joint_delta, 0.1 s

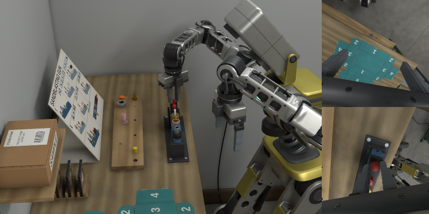R joints 112 85 -100 131 -80 98 123, 303 -320 116, 0 0 -100, -97 -24 0, 21. L joints 147 52 -107 95 128 -115 47, 350 270 355, 0 0 -100, 0 100 0, 110. Torso joints 375. Camera 891 1368 1244, -25 -80 -55, -95 32 -3

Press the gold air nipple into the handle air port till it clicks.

R515493519487509529493500 L500501500501500501500500
